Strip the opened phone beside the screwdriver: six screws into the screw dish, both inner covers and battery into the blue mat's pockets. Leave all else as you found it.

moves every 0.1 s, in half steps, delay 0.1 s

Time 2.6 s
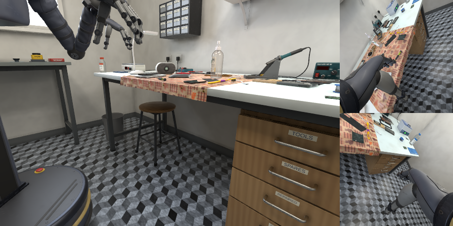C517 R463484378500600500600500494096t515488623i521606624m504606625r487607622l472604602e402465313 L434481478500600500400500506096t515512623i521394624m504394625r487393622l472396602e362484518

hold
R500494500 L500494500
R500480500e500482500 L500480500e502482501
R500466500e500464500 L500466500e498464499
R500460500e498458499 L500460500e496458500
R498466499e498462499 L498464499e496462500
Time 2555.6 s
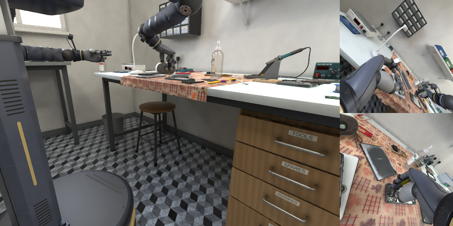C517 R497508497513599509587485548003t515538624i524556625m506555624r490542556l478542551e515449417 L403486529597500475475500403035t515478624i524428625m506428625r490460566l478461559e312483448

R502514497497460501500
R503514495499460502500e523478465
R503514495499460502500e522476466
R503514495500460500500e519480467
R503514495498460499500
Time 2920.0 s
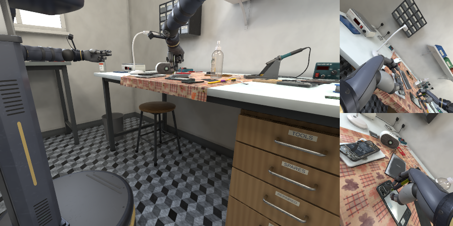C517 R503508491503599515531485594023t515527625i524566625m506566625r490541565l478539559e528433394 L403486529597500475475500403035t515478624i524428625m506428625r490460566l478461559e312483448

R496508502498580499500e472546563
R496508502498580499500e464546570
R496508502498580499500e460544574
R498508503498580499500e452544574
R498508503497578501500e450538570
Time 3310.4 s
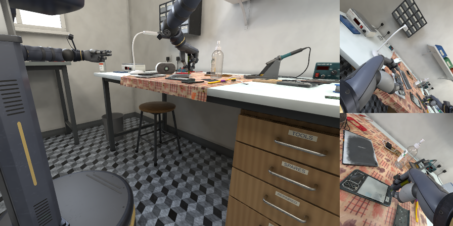C517 R522508476513598512576482562005t515535624i525555626m506555625r490541563l478539557e530426391 L403486529597500475475500403035t515478624i524428625m506428625r490460566l478461559e312483448

Rt501506499i499496499r500500499l501501499
Rt501507498i498495498m500497499r500500497l501501498
Rt501506498l500500498
Rt501504498i499496498m500498499r500501498l500500498
Rt500504499i499496499
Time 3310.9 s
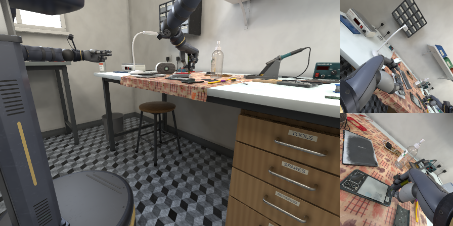C517 R522508476513598512576482562004t515536624i524555626m506555625r490541561l479540555e530426391 L403486529597500475475500403035t515478624i524428625m506428625r490460566l478461559e312483448

hold
R498500499t501508498i498494499m500496499r499500499
Rt501509498i498494498r499501498l500501498
Rt501507498i499495498m500497499
Rt501505499i499496498m500498499
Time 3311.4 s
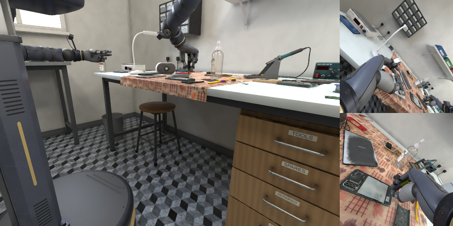C517 R522508475513598512576482562003t515536624i524554626m506555625r490542559l478541553e530426391 L403486529597500475475500403035t515478624i524428625m506428625r490460566l478461559e312483448

R500502500t500504499r500499500l500500501
R500504500r500499501
Rt500503499i499497499m500499499r500499502l501499502
R500506500r500499502l501499502
Rr500499503l501499502
R498506499t501502499l500500502
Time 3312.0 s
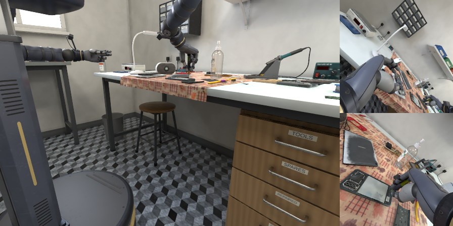C517 R522508476513598512576482562004t515536624i524555626m506555625r490541560l479540555e530426391 L403486529597500475475500403035t515478624i524428625m506428625r490460566l478461559e312483448

R500508500t501505499r500500501
Rt501506498i499496498m500498499r500501499l500500499
Rt501509497i499495498m500497499r500501498
Rr500500497l501501498
R500506500t501511497i498494498m500496498r500501497l501501498
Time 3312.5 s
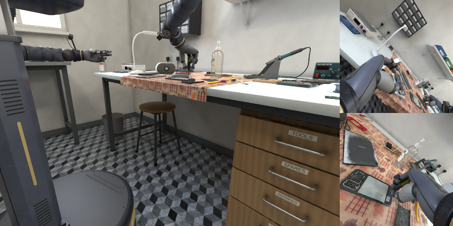C517 R522508476513598512576482562003t515536624i525554625m506555625r490541561l478540555e530426391 L403486529597500475475500403035t515478624i524428625m506428625r490460566l478461559e312483448

Rt501513496i498493498m500495498l501501498
Rr500501497l500501498
Rl500500498
Rt501510497i498494498m500496499r500501498l500501498
Rt501508498i498495498m500497499
Rt501507498i498496498m500498499
Rt501505498r500500501l500499501
Rt501504499i499497499m500499500r500499502l500499502
Rt501505499r500499503l501499503
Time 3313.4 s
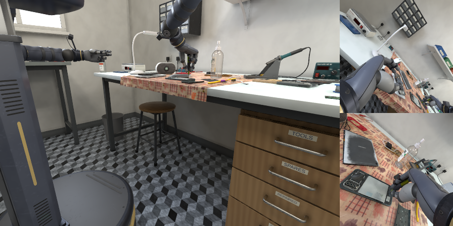C517 R522508476513598512576482562004t515536624i524554626m506555625r490543556l478542551e530426391 L403486529597500475475500403035t515478624i524428625m506428625r490460566l478461559e312483448

Rt502510497i499494498m500497498l501499501
Rt502511497m500496498r500500499l500500499
Rt501509497
R500504500t501508498i498495498m500497499r499501498
R500500500
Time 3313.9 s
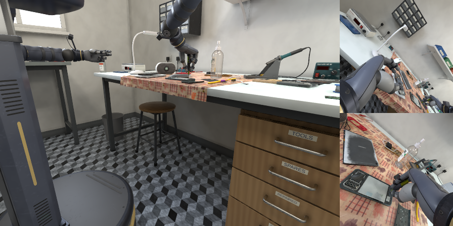C517 R522508475513598512576482562003t515536624i524554626m506555625r490542558l478541552e530426391 L403486529597500475475500403035t515478624i524428625m506428625r490460566l478461559e312483448

R500498500t501507498
hold
R502498501t501506498i499495498m501498499
Rr500500501l501500501
Rt501505499i499496499
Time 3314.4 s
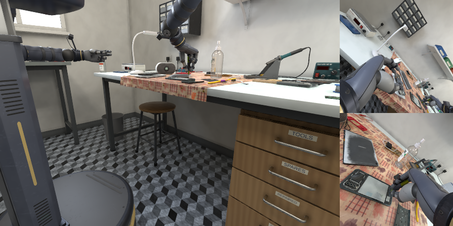C517 R522508476513598512576482562004t515536624i524555626m506555625r489543557l478541552e530426391 L403486529597500475475500403035t515478624i524428625m506428625r490460566l478461559e312483448

Rt500506498m500497499r500499502
R500502500t500505499m500498499l500500501
R500504500
Rr500500501l501499501
R498506499t501504499i499497499l501499501
Rt501503499r500499502l501499502
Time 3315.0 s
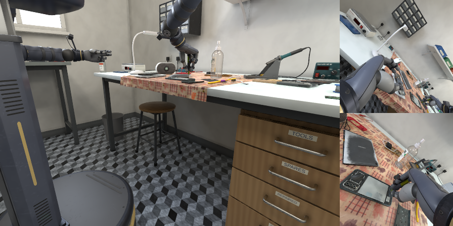C517 R522508476513598512576482562004t515536625i524555626m506555625r490542559l478540554e530426391 L403486529597500475475500403035t515478624i524428625m506428625r490460566l478461559e312483448

R500506500
Rt500502499m500499500r500499502l500500502
Rr500500502
Rt501504499m500498500r500500501
Rt501507499i499496499m500497499r500500499l501500499
Rt501508498i499495498r500501497l501500498
Rt501507498
Rt501505499i499497499m500498499l500501498
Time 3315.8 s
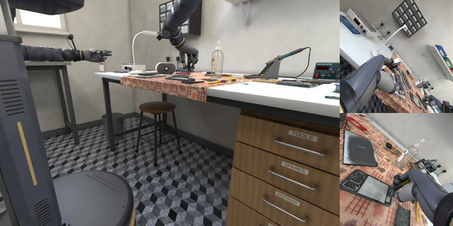C517 R522508476513598513576482562004t515536625i524554626m506555625r490541561l479540555e530426391 L403486529597500475475500403035t515478624i524428625m506428625r490460566l478461559e312483448

Rt501503499l500501500
Rr500500501l500500501
R500506500499500502500t501503499m500499500r500499502
Rt501502499i499498499r500499502l501499502
Rr500499502
Rr500500502l500500502
Rt501506499i499496499m500497499r500500501l500500501
R498504499t501511497i498494498m500496498r500501498l500501498
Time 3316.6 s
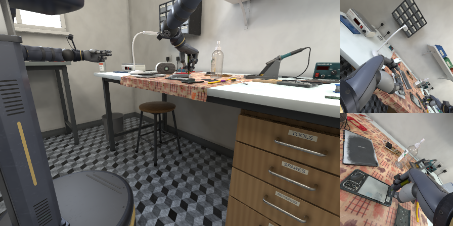C517 R522508476513598512576483562005t515535624i524555626m506555625r490541563l479540557e530426391 L403486529597500475475500403035t515478624i524428625m506428625r490460566l478461559e312483448

R498500499t501512497i498493498m500495498
Rt501509497i498494498r500500497
R500498500t501507498i499495498m500497498r500500497l500501498
Rt501504499i499496499m500498499r500501498
Rl500500499
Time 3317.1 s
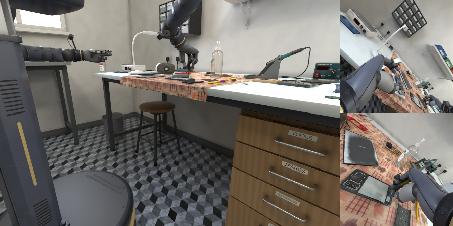C517 R522508476512599512576483562004t515536624i524554626m506555625r490541559l478541554e530426391 L403486529597500475475500403035t515478624i524428625m506428625r490460566l478461559e312483448

Rt501503499i499497499r500500501l501499501
Rm500498499r500499502l501499502
R500502500t500503499m500499499r500499503l501499502
R498504499i499498499m500499500l500499502
R498504499r500500502
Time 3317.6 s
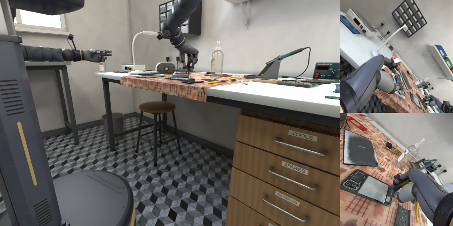C517 R522508476512599512576483562005t516535624i525555626m506555625r490541561l479540555e530426391 L403486529597500475475500403035t515478624i524428625m506428625r490460566l478461559e312483448

R500504500t500504499i499497499
R500506500m500498499
Rr500500499
hold
Rl501501499
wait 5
R501504498
R501502498
hold
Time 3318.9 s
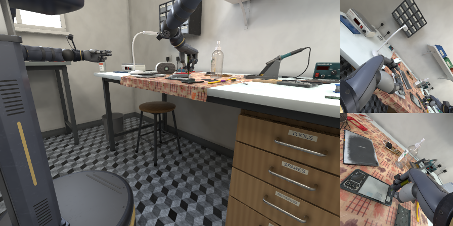C517 R522508476512598512576483562004t515535624i524555626m506555625r490541561l479540555e530426391 L403486529597500475475500403035t515478624i524428625m506428625r490460566l478461559e312483448

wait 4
R501502498
hold
hold
R500502500
hold
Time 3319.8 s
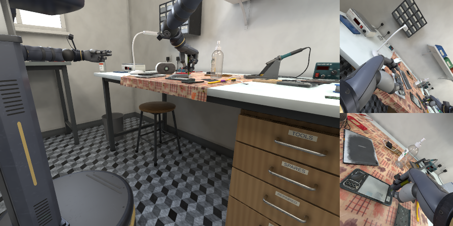C517 R522509475512599512576483562005t515535624i524555626m506555625r490541561l479540555e530426391 L403486529597500475475500403035t515478624i524428625m506428625r490460566l478461559e312483448

R500502500t501504499
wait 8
Rt501508498i498495498m500496498
Rt502514496i498492497m499493497r500500499l500500499
Rt502518494i497490496m499492496r500500497l500500498
Rt501515495i498492497m500494497
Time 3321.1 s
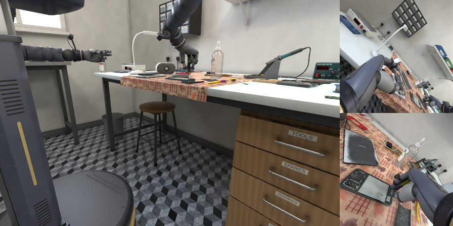C517 R522509475512599512576483562003t516536624i524554626m506555625r490541561l479540555e530427391 L403486529597500475475500403035t515478624i524428625m506428625r490460566l478461559e312483448

R501502503495500497500t501516494i497491496m500493496r500501497l500501498
R496502507488500490500l500501498
R492502512481500485500i497490496r499501498e495498549
R492502512479500484500t501516494r499501498l500501498e493494555
R492502512481500485500
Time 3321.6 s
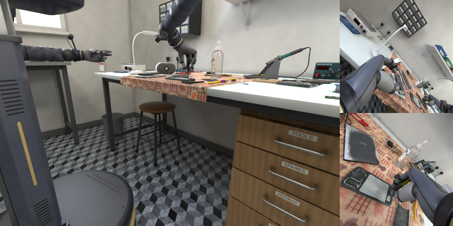C517 R521509476518598504575483564002t516537624i524555626m506554625r490542557l478541552e529427397 L403486529597500476476500403035t515478624i524428625m506428625r490460566l478461559e312483448

R494504510481502485500t501514495i498491497m500494497r500501499
R494504510481502485500t501511496i499492497m500495498
R492504512479500484500
R492506512478498486500
R492506509480500487500
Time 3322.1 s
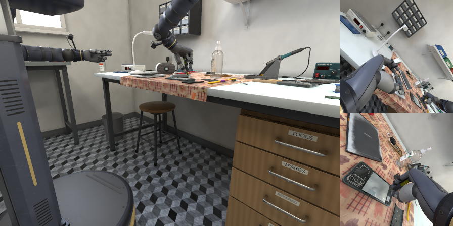C517 R520510479532593485573485566003t516537624i525554626m506554625r490543556l478542551e525427411 L403486529597500475475500403035t515478624i524428625m506428625r490460566l478461559e312483448

R492506509481500485500t501513496
R492508509481500485500t501514495i497492497m500494497
R492508509481500485500t501516495i497491497m500493497
R492510509481500485500t501517494m500493496e472506546
R496508507483500489500t501516494
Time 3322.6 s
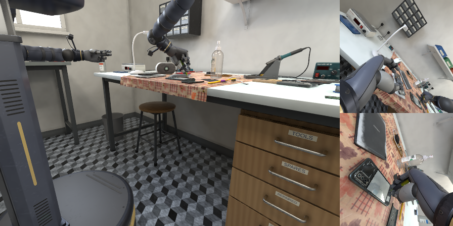C517 R518511481545584469571488569002t516537624i525554626m506554625r490543556l478542551e519430423 L403486529597500475475500403035t515478624i524428625m506428625r490460566l478461559e312483448

R498506503i497491496m499492496
hold
hold
hold
hold
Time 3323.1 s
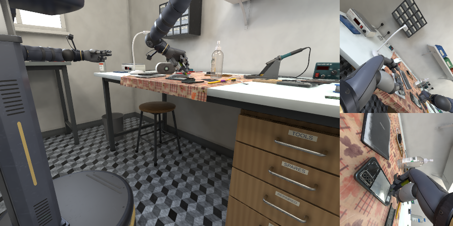C517 R517511481549579462571490570002t515537624i524554626m505554625r490543556l478542551e516430428 L403486529597500475475500403035t515478624i524428625m506428625r490460566l478461559e312483448

hold
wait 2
R501500498
R501498498
R503496499
R502494501t501511496i498493497m501495498
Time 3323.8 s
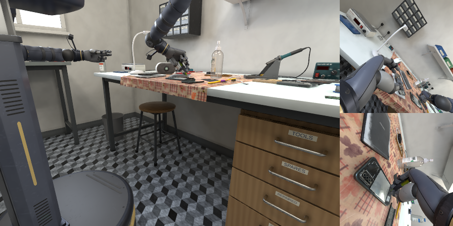C517 R517511481549579462571490570002t515537624i524554626m505554625r490543556l478542551e516430428 L403486529597500475475500403035t515478624i524428625m506428625r490460566l478461559e312483448

R500494500
R500494500
R500496500
R500496500
R500496500
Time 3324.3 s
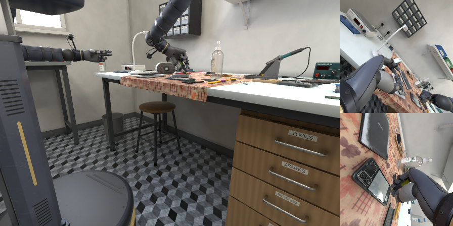C517 R518510481548579463571490570003t516537624i524554625m507555625r490543556l478542551e517429427 L403486529597500475475500403035t515478624i524428625m506428625r490460566l478461559e312483448

R500494500
hold
hold
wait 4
R503498495509492508500
R506494490515484517500
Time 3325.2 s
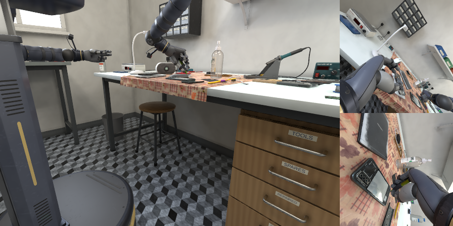C517 R518509481548579463571490570003t516537624i524554625m507555625r490543556l478542551e517429427 L403486529597500475475500403035t515478624i524428625m506428625r490460566l478461559e312483448

R509492487519482522500t501513496
R509492487519482522500t501512496
R509494487518480521500
R509494489516480522500e526478431
R509494489518482524500
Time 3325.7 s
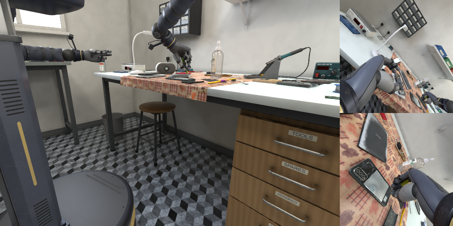C517 R519508479537591484560490579003t516537624i524554625m507555625r490543556l478542551e526425409 L403486529597500475475500403035t515478624i524428625m506428625r490460566l478461559e312483448

R509492489519482522500
R509494487519482522500t501513495i498492497m499494497
R509494487519482522500t500512496m499495497
R510496488518482521500m499494497
R509496489518482521500i497493498m500495498
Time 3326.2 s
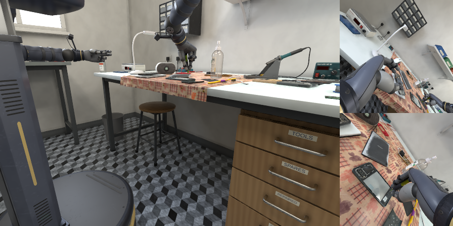C517 R521506477518598506548486587002t516537624i525554625m506554625r490543556l478542551e530421389 L403486529597500475475500403035t515478624i524428625m506428625r490460566l478461559e312483448

R507500493512488515500
R502504497505496508500
R500504500
hold
hold
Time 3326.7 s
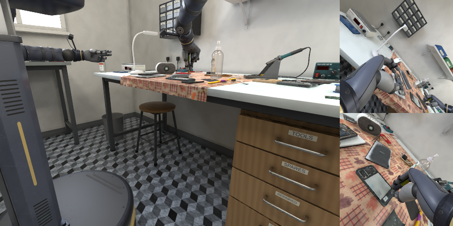C517 R522507475506599515542484589003t515537624i524555626m506555625r490543556l478542551e531421381 L403486529597500475475500403035t515478624i524428625m506428625r490460566l478461559e312483448

hold
hold
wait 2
R501500498
R504500498
R504502498
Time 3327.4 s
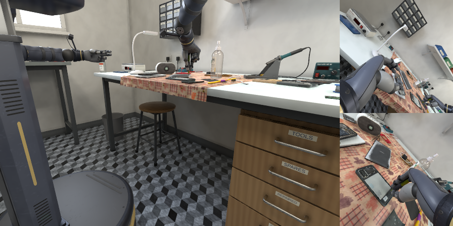C517 R522507475506599515542484589003t515537624i524555626m506555625r490543556l478542551e531421381 L403486529597500475475500403035t515478624i524428625m506428625r490460566l478461559e312483448

R501504498
R500504500
hold
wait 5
R501500498
hold
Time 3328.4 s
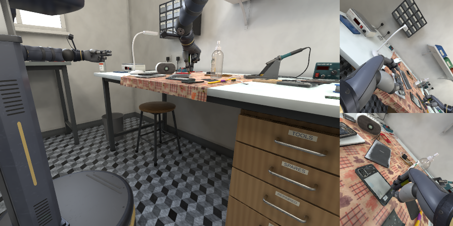C517 R523508475506599515542484589003t515537624i524555626m506555625r490543556l478542551e531421380 L403486529597500475475500403035t515478624i524428625m506428625r490460566l478461559e312483448

hold
R500502500
hold
R500502500
R500504500
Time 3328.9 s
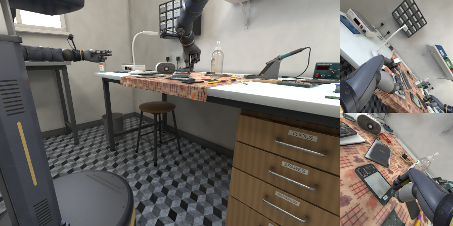C517 R523508475506599515542484589003t515537624i524555626m506555625r490543556l478542551e530421380 L403486529597500475475500403035t515478624i524428625m506428625r490460566l478461559e312483448

hold
R500504500m500494497
R500506500t501514496i498492497
Rt501515494i498491496m500493496
Rt501516494
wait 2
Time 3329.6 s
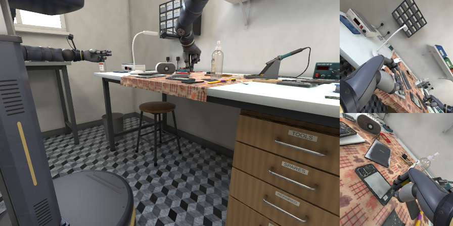C517 R523508475506599515542484589002t515537624i524554626m506554625r490543556l478542551e530422380 L403486529597500475475500403035t515478624i524428625m506428625r490460566l478461559e312483448

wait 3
R500504500
R500502500
R500500500
R498498499
Rt500513495i498493497m500494497
R499498502t501511497i498493498m500495498
hold
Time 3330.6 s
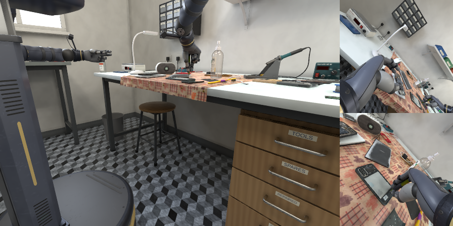C517 R523508475506599515542484589003t515537624i524554626m506555625r490543556l478542551e530422380 L403486529597500475475500403035t515478624i524428625m506428625r490460566l478461559e312483448

hold
R500502500t501512496
R500504500
hold
R500506500t501513495i498492497m499494497
Rt501515494i498491496m499493496
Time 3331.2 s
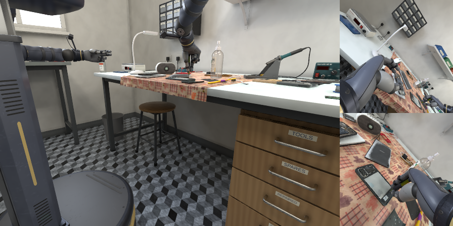C517 R522508475506599515542484589003t515537624i524554626m506555625r490543556l478542551e530422381 L403486529597500475475500403035t515478624i524428625m506428625r490460566l478461559e312483448

Rt501517494i497490496m500492496
R501506498
hold
hold
hold
hold
hold
R501504498
R501502498
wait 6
R501502498
hold
R501504498
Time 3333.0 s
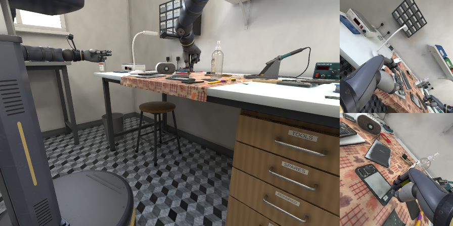C517 R523508475506599515542484589002t515537624i524555626m507555625r490543556l478542551e530422380 L403486529597500475475500403035t515478624i524428625m506428625r490460566l478461559e312483448

R501506498
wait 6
R500504500
R500502500
R501500498
hold
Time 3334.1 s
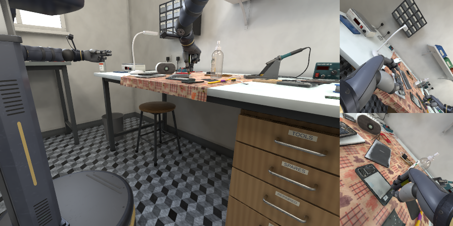C517 R523508475506599515542484589002t515537624i524555626m507555625r490543556l478542551e530422380 L403486529597500475475500403035t515478624i524428625m506428625r490460566l478461559e312483448

R500498500t501514495i498491497m499494497
Rt501511496i498493497
hold
hold
hold
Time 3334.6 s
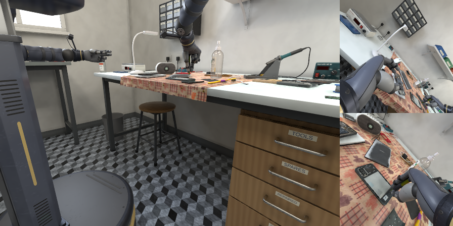C517 R523508475506599515542484589003t515537624i524555626m506555625r490543556l478542551e530422380 L403486529597500475475500403035t515478624i524428625m506428625r490460566l478461559e312483448

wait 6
R499500502
hold
R500502500
Re501496503
R498504499
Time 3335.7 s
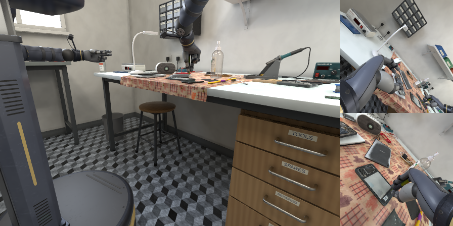C517 R523508475506599515542484589003t515537624i524555626m506555625r490543556l478542551e530422380 L403486529597500475475500403035t515478624i524428625m506428625r490460566l478461559e312483448

R500504500
Rt500512496
Rt501514495i498491497
Rt501516495m500493497
Rt501516494
Ri498491496
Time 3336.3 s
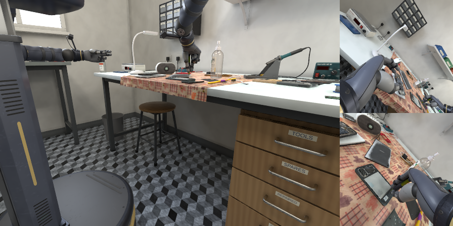C517 R523508475506599515542484589002t515537624i524554626m506554625r490543556l478542551e531421381 L403486529597500475475500403035t515478624i524428625m506428625r490460566l478461559e312483448

Rt501516494
hold
hold
hold
hold
R500502500
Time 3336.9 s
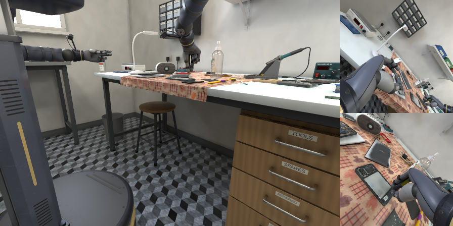C517 R523508475506599515542484589002t515537624i525554625m506555625r490543556l478542551e530421381 L403486529597500475475500403035t515478624i524428625m506428625r490460566l478461559e312483448

R500500500
R498498499
Rt501514495i497492497
Rt501511496i497493497m500495497
R501498498
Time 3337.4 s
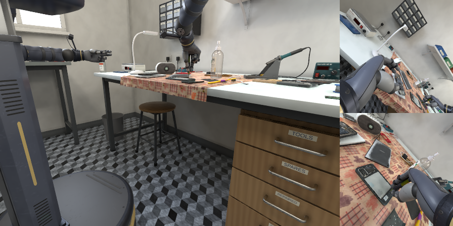C517 R522508475506599515542484589002t515537624i525554625m506555625r490543556l478542551e531421381 L403486529597500475475500403035t515478624i524428625m506428625r490460566l478461559e312483448

hold
R500500500i498493498
R500502500
R500502500
R500502500
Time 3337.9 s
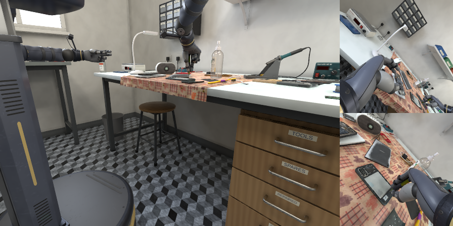C517 R523508475506599515542484589003t516537624i524555626m506555625r490543556l478542551e531421380 L403486529597500475475500403035t515478624i524428625m506428625r490460566l478461559e312483448

R500502500
R500502500
hold
hold
R500500500
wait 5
R500500500
R500502500
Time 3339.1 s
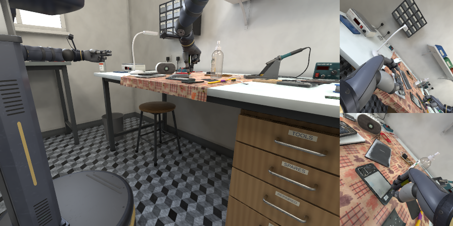C517 R523509475506599515542484589003t516537624i524555626m506555625r490543556l478542551e530422381 L403486529597500475475500403035t515478624i524428625m506428625r490460566l478461559e312483448

hold
R500502500
R501504498
hold
Rt500513496i498491497
R500504500500500500500t501514495i498490496m499493497
Rt501516494i497490496
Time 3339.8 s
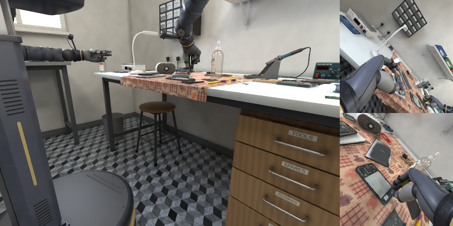C517 R523509475506599515542484589003t516537624i525554626m506555625r490543556l478542551e530422381 L403486529597500475475500403035t515478624i524428625m506428625r490460566l478461559e312483448

hold
hold
R501504498
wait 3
R501504498498500499500
R499504502492500495500
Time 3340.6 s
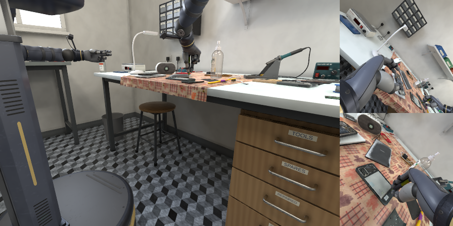C517 R522509475506599515541484589002t515537624i524554626m505554625r490543556l478542551e530422381 L403486529597500475475500403035t515478624i524428625m506428625r490460566l478461559e312483448

R496504507486500489500
R495504508483500486500
R495504508482500488500
R495506508480500487500e499486549
R495506508481500485500
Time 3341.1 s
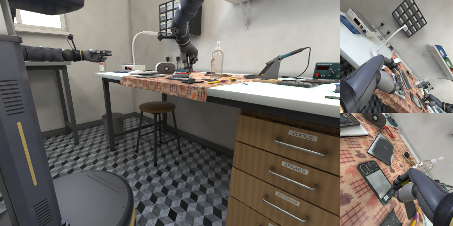C517 R521509476516599502540492591002t515537624i524554626m505554625r490543556l478542551e531420388 L403486529597500475475500403035t515478624i524428625m506428625r490460566l478461559e312483448

R495506508483500486500
R495506508483500486500
R495508508483500486500
R495508508483500486500
R495508508480500487500
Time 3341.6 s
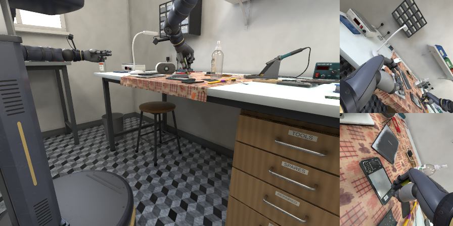C517 R520510478528595486539502592002t515537624i524554626m505554625r490543556l478542551e529419401 L403486529597500475475500403035t515478624i524428625m506428625r490460566l478461559e312483448

R495510508480502487500
R493510507483500486500e483500553
R493512507483500486500e482500550
R493512507482500488500t504516494i498492497m500491496e480504549
R493512507480500487500e479506548
